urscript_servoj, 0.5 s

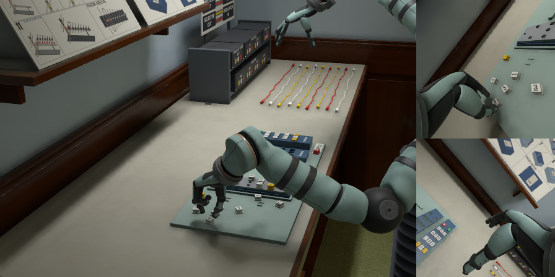R joints 127 71 -81 113 -123 98 -138, 517 -135 1095, 0 0 -100, 100 0 0, 81, tips 13 -10 103, 18 89 104, 3 90 105. L joints 41 43 16 83 79 -100 12, 608 431 840, 3 -1 -100, -96 27 -4, 10, tips 12 -23 104, 13 -56 105, 6 -37 62. Torso joints 162. Base. Camera 284 1442 1429, 28 -89 -37, -96 -30 -2
servoj([2.2214, 1.2312, -1.4115, 1.9753, -2.1511, 1.7138, -2.4061]) # right
rq_move(0) # right
set_thumb([0.013, -0.010, 0.103]) # right
set_index([0.018, 0.089, 0.104]) # right
set_middle([0.003, 0.090, 0.105]) # right
servoj([0.7185, 0.7501, 0.2737, 1.4409, 1.3837, -1.7511, 0.2107]) # left
rq_move(222) # left
set_thumb([0.012, -0.023, 0.104]) # left
set_index([0.013, -0.056, 0.105]) # left
set_middle([0.006, -0.037, 0.062]) # left
set_torso([0.162])
set_base([0.000, 0.000, 0.0000])

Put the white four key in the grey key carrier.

servoj([0.6957, 0.7302, 0.2704, 1.4352, 1.3504, -1.7060, 0.1776]) # left
rq_move(223) # left
set_thumb([0.012, -0.024, 0.104]) # left
set_index([0.012, -0.055, 0.105]) # left
set_base([0.000, 0.000, -0.0001])
